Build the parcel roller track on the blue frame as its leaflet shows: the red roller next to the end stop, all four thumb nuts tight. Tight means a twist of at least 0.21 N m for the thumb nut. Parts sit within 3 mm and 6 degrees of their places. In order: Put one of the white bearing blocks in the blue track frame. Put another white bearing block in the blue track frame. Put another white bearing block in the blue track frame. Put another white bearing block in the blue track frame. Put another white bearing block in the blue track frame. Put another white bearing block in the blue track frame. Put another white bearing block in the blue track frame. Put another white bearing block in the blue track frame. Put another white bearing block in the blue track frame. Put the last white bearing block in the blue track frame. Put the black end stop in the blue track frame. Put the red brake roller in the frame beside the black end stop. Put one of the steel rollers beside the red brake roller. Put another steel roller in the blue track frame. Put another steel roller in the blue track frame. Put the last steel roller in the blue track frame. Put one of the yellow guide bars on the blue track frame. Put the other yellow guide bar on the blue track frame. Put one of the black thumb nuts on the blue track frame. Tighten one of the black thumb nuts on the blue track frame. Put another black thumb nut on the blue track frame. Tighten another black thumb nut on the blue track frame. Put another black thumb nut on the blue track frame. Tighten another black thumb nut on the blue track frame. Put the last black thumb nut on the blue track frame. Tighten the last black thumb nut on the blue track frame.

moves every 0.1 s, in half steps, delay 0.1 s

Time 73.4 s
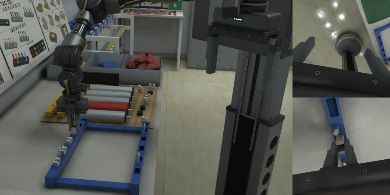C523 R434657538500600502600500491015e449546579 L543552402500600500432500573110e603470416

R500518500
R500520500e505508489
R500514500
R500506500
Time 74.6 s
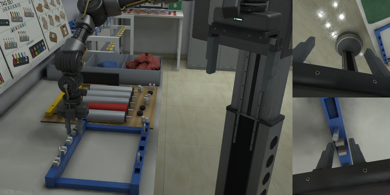C523 R434661538501600502600499491034e449548577 L543552402500600500432500573110e603470416

R501448510
R508428529500496502500
R512424553500490500500
R518438580500480500500
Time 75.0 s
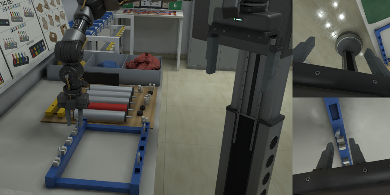C523 R435650541500600502600500492034e448542583 L543552402500600500432500573110e603470416

R520462600500470498500e500456597
R524484614500466500500e508470602
R525498616500468498500e517482603
R525504618500470500500e528500613
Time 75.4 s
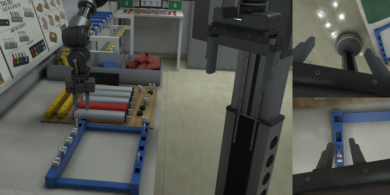C523 R439644561500600502599500512034e447533602 L543552402500600500432500573110e603470416

R525504616500470500500e534500610
R527504619500470500500e540496607
R531504615500470500500
R535506616500470498500
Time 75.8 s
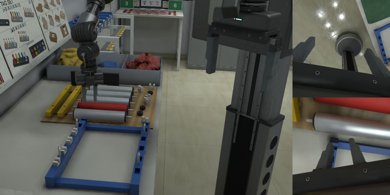C523 R444644584499600502595500532034e453532623 L543552402500600500432500573110e603470416

R538504612500470500500
R542504611500470500500
R548504610500470500500
R551504606500470500500
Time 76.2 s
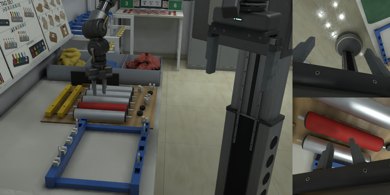C523 R451645606499600501586500551034e464530642 L543552402500600500432500573110e603470416

R555504603500470500500
R561504600500470500500e562474564
R565504600500470500500e559468556
R566502598500472500500e553466547
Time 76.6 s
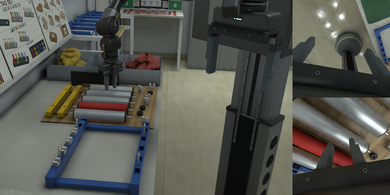C523 R463646627499600501574500567034e477526657 L543552402500600500432500573110e603470416

R570502595500472498500e547462534
R576502592500472498500e534460523
R579504590500470500500e516460510
R579504588498472500500e500468498
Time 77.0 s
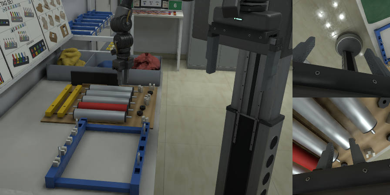C523 R477647645500600501559499580034e486519664 L543552402500600500432500573110e603470416

R579504588498472500500e486484488
R581504585500472500500e477500483
R581506583500470500500e471524478
R581510585500466500500e469546478
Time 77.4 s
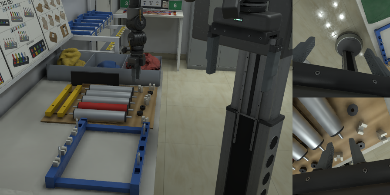C523 R492648662500600501542500591034e484515663 L543552402500600500432500573110e603470416

R579516584500464500500e473570482
R572524577500472500500
R564532566500482500500
R545536544e514574502
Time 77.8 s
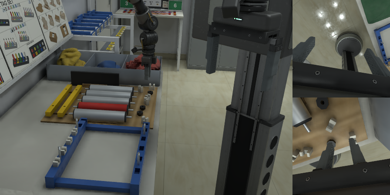C523 R509653680500600500521500598034e479532658 L543552402500600500432500573110e603470416

R526534527
R514524514
hold
R500502500
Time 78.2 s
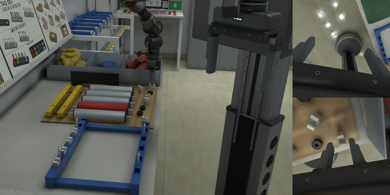C523 R512657683500600500521500598034e482539659 L543552402500600500432500573110e603470416

hold
hold
hold
R502516500
R504532499
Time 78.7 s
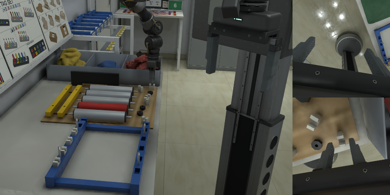C523 R512658683500600500521500598034e482539659 L543552402500600500432500573110e603470416

R504540497
R502532500
R500520500
hold
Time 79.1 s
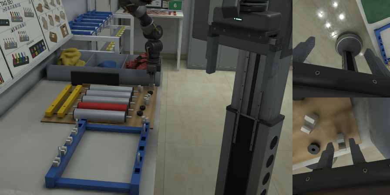C523 R513664683500600500521500598034e483545659 L543552402500600500432500573110e603470416

hold
hold
hold
R500500500500500500466
hold
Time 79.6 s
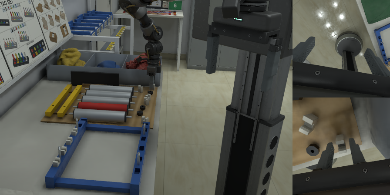C523 R513665683500600500521500598034e484546659 L543552402500600500432500573110e603470416

hold
hold
R500494500
R495474497
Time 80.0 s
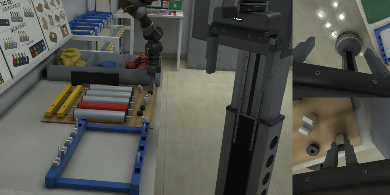C523 R513665683500600500521500598015e484546658 L543552402500600500432500573110e603470416

R488448490
R469432470500502500500
R450430451498506500500
R434446437498520500500
